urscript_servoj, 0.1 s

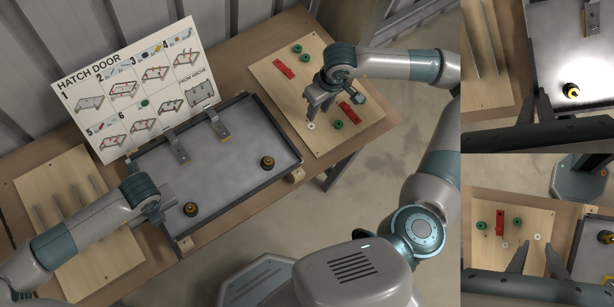R joints 89 68 -83 125 -87 95 57, 474 -360 100, 0 0 -100, 0 100 0, 40. L joints 91 45 -90 132 -89 90 -93, 449 188 75, 0 1 -100, -1 -100 -1, 11. Torso joints 672. Base. Camera 139 155 1169, 31 -20 -93, -53 -85 0
servoj([1.5495, 1.1834, -1.4471, 2.1842, -1.5224, 1.6584, 0.9987]) # right
rq_move(175) # right
servoj([1.5880, 0.7921, -1.5697, 2.3108, -1.5603, 1.5774, -1.6288]) # left
rq_move(233) # left
set_torso([0.672])
set_base([0.000, 0.000, 0.0000])

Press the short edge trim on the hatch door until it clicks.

servoj([1.6036, 0.7861, -1.5570, 2.2733, -1.5368, 1.5886, -1.6600]) # left
rq_move(255) # left
set_base([0.000, 0.000, 0.0002])
